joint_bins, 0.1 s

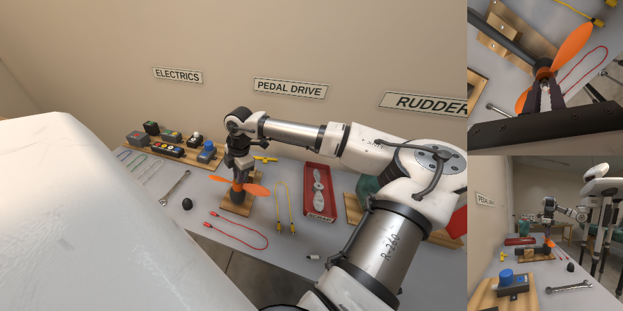R joints 13 109 -88 114 -72 85 119, 548 319 153, 1 -1 -100, -32 -95 0, 16. Torso joints 599. Base. Camera 233 57 601, 57 51 -64, 67 -74 0

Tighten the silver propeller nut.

128 129 129 129 128 127 164 72 127 128 128 128
